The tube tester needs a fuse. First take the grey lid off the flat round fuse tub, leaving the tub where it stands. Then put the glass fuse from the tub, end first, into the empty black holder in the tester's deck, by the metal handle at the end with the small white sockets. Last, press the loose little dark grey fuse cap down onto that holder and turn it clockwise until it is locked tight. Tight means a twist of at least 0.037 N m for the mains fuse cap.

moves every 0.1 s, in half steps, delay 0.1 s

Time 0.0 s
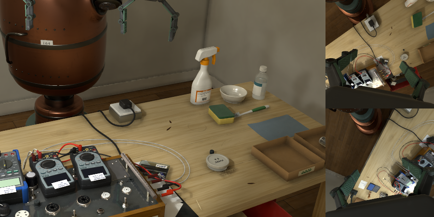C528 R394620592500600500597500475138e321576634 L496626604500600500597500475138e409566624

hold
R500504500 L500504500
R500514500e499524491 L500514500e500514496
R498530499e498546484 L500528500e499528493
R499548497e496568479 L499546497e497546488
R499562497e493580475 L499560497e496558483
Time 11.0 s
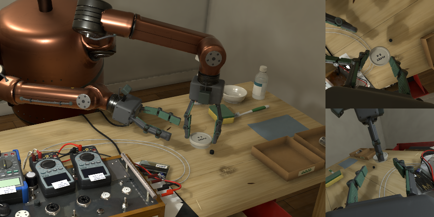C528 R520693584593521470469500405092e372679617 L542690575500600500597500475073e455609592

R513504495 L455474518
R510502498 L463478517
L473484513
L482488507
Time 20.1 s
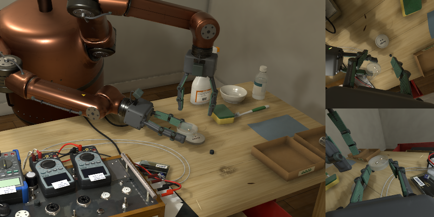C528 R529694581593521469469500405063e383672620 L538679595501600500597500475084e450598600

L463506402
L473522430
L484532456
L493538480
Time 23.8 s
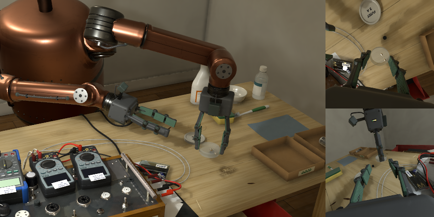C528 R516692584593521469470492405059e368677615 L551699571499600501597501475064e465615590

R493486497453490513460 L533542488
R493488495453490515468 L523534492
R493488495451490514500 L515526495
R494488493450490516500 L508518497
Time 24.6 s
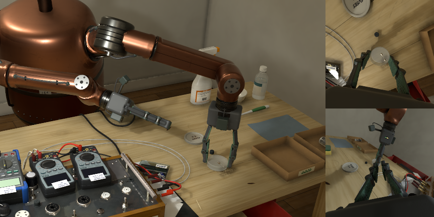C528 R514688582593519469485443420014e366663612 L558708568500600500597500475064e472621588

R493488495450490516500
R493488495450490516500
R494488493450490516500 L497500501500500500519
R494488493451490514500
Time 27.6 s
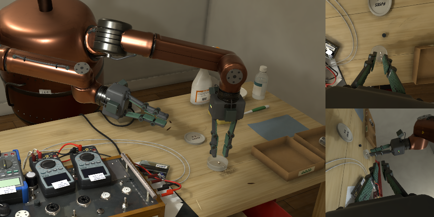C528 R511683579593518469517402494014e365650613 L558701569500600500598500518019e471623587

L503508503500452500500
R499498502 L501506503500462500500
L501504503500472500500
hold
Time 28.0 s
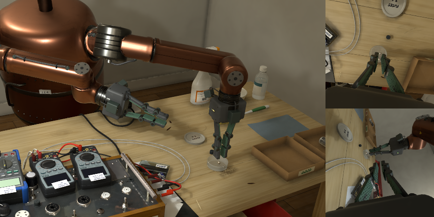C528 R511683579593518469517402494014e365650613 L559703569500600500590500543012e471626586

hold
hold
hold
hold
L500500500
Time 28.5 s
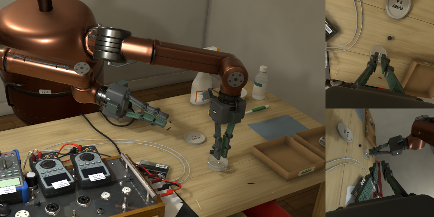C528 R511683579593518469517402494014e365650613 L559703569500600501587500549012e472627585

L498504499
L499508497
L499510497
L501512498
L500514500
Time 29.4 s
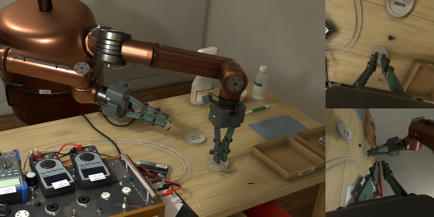C528 R511683579593518469517402494014e365650613 L559707569500600501587500549012e472629585

L499512502
L498510499
L498508499
L498508499
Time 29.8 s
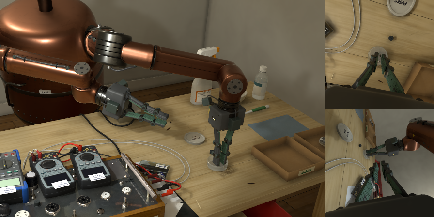C528 R511683579593518469517402494014e365650613 L559709569500600501587500549012e472630585

L499506502
hold
L499498502
hold
hold
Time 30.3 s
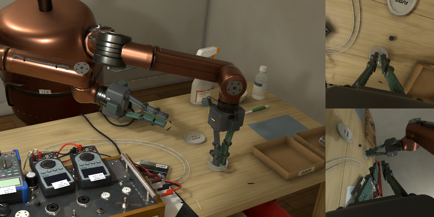C528 R511683579593518469517402494014e365650613 L559710569500600500587500549012e472630584

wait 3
L500498500500500500488
hold
hold
L499498502
hold
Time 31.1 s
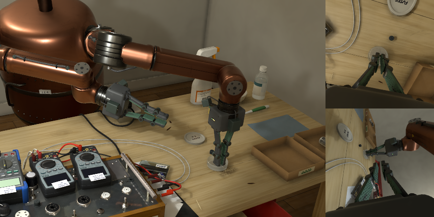C528 R511683579593518469517402494014e365650613 L559709569500600501587500549005e472630584

hold
hold
hold
hold
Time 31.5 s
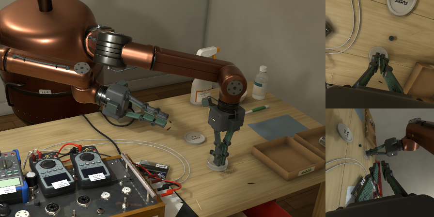C528 R511683579593518469517402494014e365650613 L559709569500600501587500549004e472630584

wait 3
L499494502
L499486502
L499474502
L498460499
L498448499
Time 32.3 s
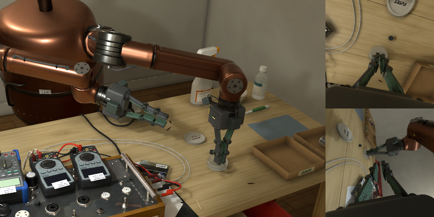C528 R511683579593518469517402494014e365650613 L559708569500600501587500549004e472630585

L500446500
L499450502
L499466502
L499480502
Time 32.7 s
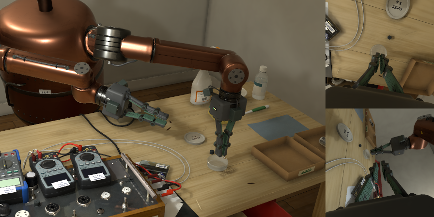C528 R511683579593518469517402494014e365650613 L559700569500600500587500549004e471627586

hold
hold
hold
L492492503499506502500
L482484507498516504500
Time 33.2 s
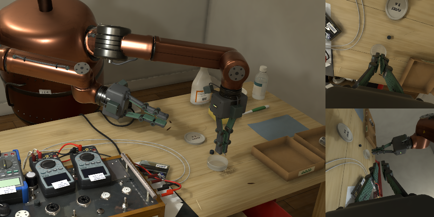C528 R511683579593518469517402494014e365650613 L559698569500600501587500549004e472626586

L464470513498530506500
L449458518499544508500
L437448521500554511500
L429444524499560513500e463434526
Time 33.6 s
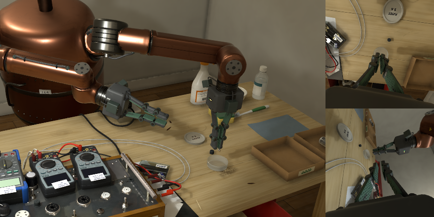C528 R511683579593518469517402494014e365650613 L554694571497600500594503534004e469622587

L428444526500562515500
L426448527500560515500
R502498501 L425456529500556515500
R507500499 L424466526499552513500
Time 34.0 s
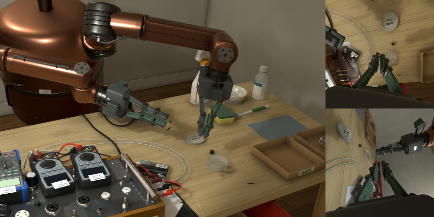C528 R511683579593518469517402494014e365650613 L543686575490599501599510503004e463612591

R515502495 L426474527500548511500
R522502494 L428480526500544511500e457458525
R525504491 L441484523501536509500
R525502491 L454490517501526507500
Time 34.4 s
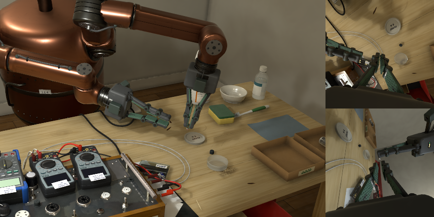C528 R513683578593518469517402494014e367649613 L532682579485599504596515478004e456605595

R522502494 L474494511500516504500
R516502494
L495498502
R505500498 L497498501
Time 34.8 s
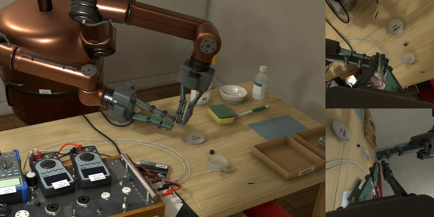C528 R516684577593518469517402494014e372648615 L528681580483598506593518469004e453602597

hold
hold
hold
R504500502
R507500499
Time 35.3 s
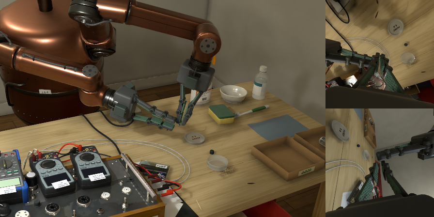C528 R517684577593518469517402494014e373648615 L528681580483598506593518469004e453602597

R514502497
R518502494
R519504495
R519504497
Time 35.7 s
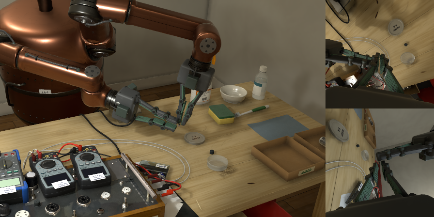C528 R519684576593518469517402494014e375648616 L528681580483598506593518469004e453602597

hold
R507500499
hold
R502500501500500500486
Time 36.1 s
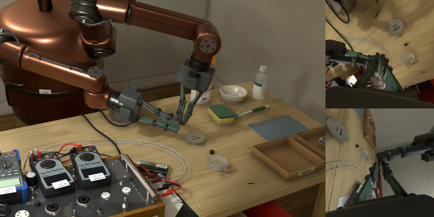C528 R521685576593518469517402494014e378647618 L528681580483598506593518469004e453602597

hold
hold
hold
hold
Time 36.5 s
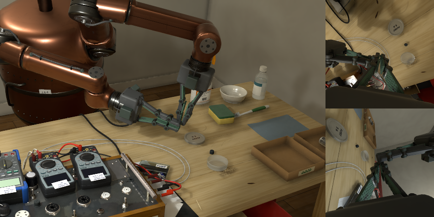C528 R521685576593518469517402494005e379647618 L528681580483598506593518469004e453602597

hold
L500498500500500500510
L500498500500500500508
hold
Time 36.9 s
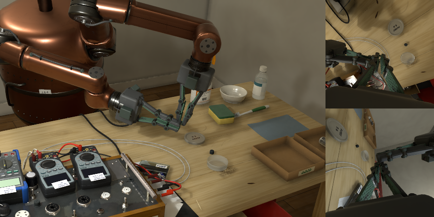C528 R521685576593518469517402494005e379647618 L528681580483598506593518469010e453602597

hold
L499498502
L499490502
L502482501
R497498501503500499500 L504466500
R497498501510502498500 L506452496501500498500
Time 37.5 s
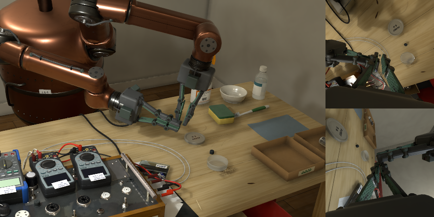C528 R521685576593518469517402494005e379647618 L528680580483598506593518469014e453602597

R499498502525504493500 L505448489508502497500
R499498502540508487500 L500450478515504495500
R500498500555510482500 L496460468525504493500
R500500500566512478500 L491472459530506491500
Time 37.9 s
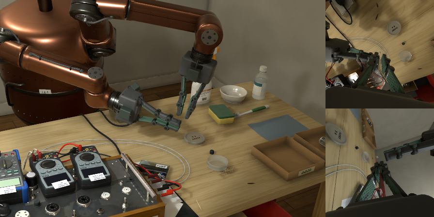C528 R521685576593518469514402485005e379647618 L529673579484598509593517469014e453601597

R500500500573514476500 L487480458533506488500e495544470
R499500502575514475500 L487488460533506488500
R500498500576514474500 L488496471530506491500
R498498499576514474500 L493504482525504493500
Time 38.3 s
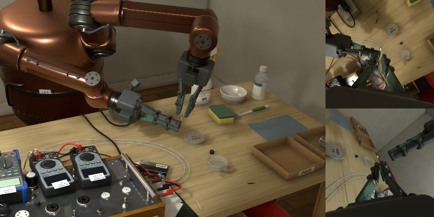C528 R521685576593518469501413450005e379648618 L527669573491596525593517469014e452607593

R500498500576514474500 L495508491518504494500
R499498502575514475500 L496508498512502497500
R499498502577514476500
R497498501577514476500 L499502502
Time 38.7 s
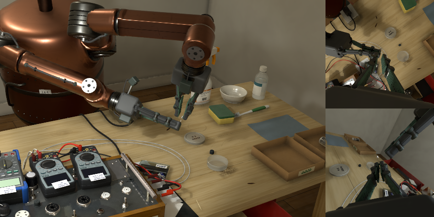C528 R521685576593518469485441421005e378650618 L526670570495593536593517469014e452613590

R500498500575514475500
R498498499570514478500
R498500499558510481500
R499498502543508486500e498502499
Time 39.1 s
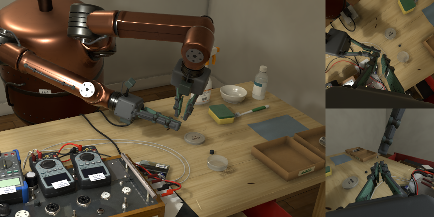C528 R521685575593518469473479406005e379648618 L526671570495593538593518469014e452614590

R499498502525504491500
hold
R498498499505502498500
hold
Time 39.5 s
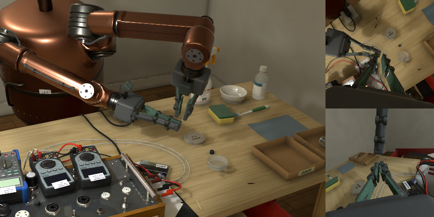C528 R521685575594517469469499405005e379647618 L526671570495593538593518469014e452614590

hold
hold
hold
L497504501
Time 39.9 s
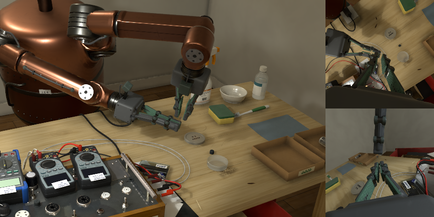C528 R521685575593518469469500405005e379649618 L526671570495593538593518469014e452614590

L495510502
L493518501
L493522501
L495518502
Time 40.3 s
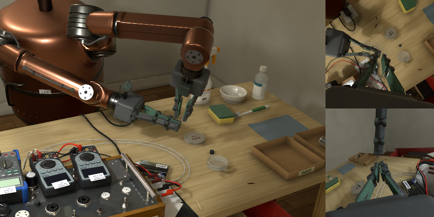C528 R521685575593518469469500405005e379649618 L526672570495593538593518469014e451614589

L497512503
L497506503
hold
hold
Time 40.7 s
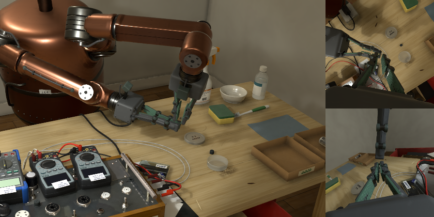C528 R521685575593518469469500405005e379649618 L525675571495593538593518469014e450615589

hold
L500498500500500500486
hold
hold
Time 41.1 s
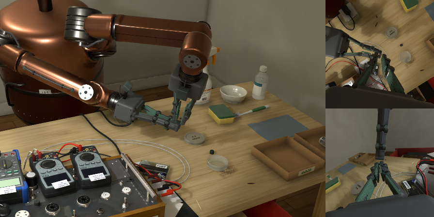C528 R521685575593518469469500405005e379649618 L525675571495593538593518469012e450615589

hold
hold
hold
R499500502500500500512
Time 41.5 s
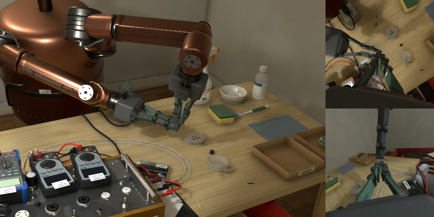C528 R521685575593517469469500405005e379649618 L525675570495593538593518469005e450615589

hold
hold
hold
R499498502
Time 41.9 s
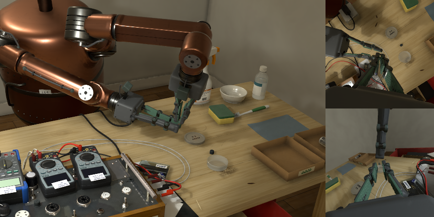C528 R521685575593517469469500405018e379649618 L525675571495593538593518469004e450615589

R495498502 L499498502
R489496506 L499494502
R478496510e455566477 L501480498
R466494514e438600472 L499468493501504498500
R455490514e431606473 L489464476499512497500
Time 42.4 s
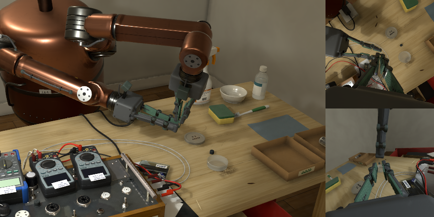C528 R520685576593518469469500405018e376653616 L525674571495593538593518469004e450615589

R447486512e429594479 L475470457497522497500e479486509
R443484513e432570482 L456482434495534496500e460490507
R440486518e435552485 L443492415494542493500e448496506
R443486517e437540489 L434500405492548492500
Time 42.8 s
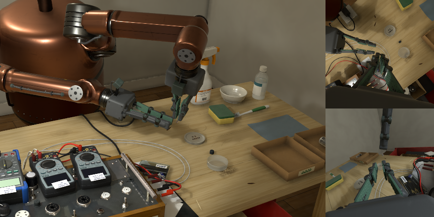C528 R513684578593518469469500405018e365668613 L523669565500593537590516460004e448613590

R445488518e443532491 L429504401492552492500
R457492514e455522494 L427506400492552494500
R469492511e467514495 L427506400492554494500
R482496507e482506497 L428506398492552494500
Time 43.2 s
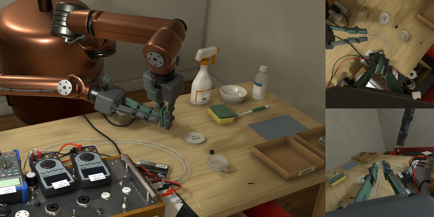C528 R505682581593517469468500405018e356674611 L512670551512594533577511438004e440614591

Re490502498 L426508397492552494500
L426508397492552492500
R498498504 L427508400492552492500
L431508401492552494500
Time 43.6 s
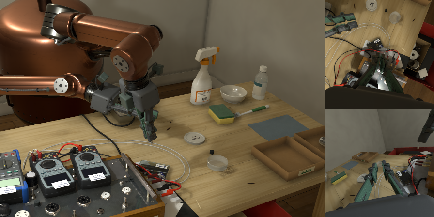C528 R502681582593517469469500405018e354675611 L501671535523594524558507419004e433616591

L434512409492548494500
L446522427493538495500
L459534448494526498500
L474546469496514498500
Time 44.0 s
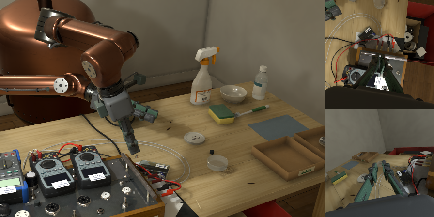C528 R502681582593517469469500405018e354675611 L491673521531594514535502406004e429619591

L484552482
L490546492
L494534498
hold
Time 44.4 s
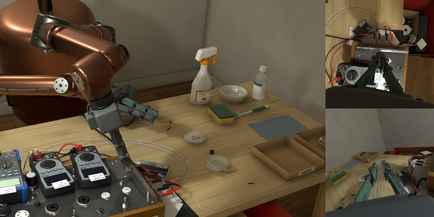C528 R502681582593517469469500405018e354675611 L487680517533594511530500404004e426623590

L497510501
hold
hold
hold
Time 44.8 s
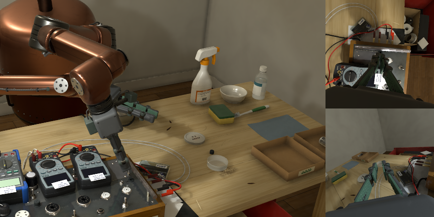C528 R502681582593517469469500405018e354675611 L487683517533594510530500404004e425625590

hold
L502498501
L504498502
L506500500e506494500
L509502499
L510504498
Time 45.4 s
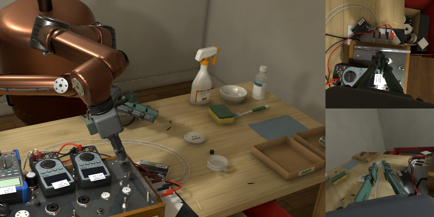C528 R502681582593517469469500405018e354675611 L488683517533594510530500404004e425625590

L509504499
L506508500
L504510502
L502510501
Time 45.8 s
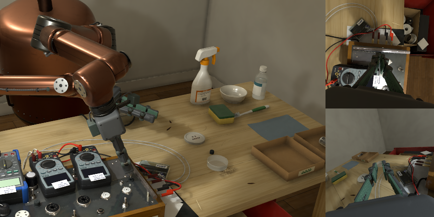C528 R502681582593517469469500405018e354675611 L489684516533594510530500404004e427624589

L500510500
L500508500
L499508502
L499508502
